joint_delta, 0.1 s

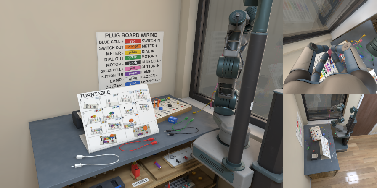R joints 33 26 -47 80 60 112 153, 275 -175 485, 63 -41 -66, 5 87 -50, 17, tips 0 -18 158, 18 0 157, 0 18 157, -18 0 157. Torso joints 562. Base. Camera -468 866 610, 81 -49 -33, -51 -86 2

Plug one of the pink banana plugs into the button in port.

R500500500500500500500485i500500500m500484492r516500492 B500500500
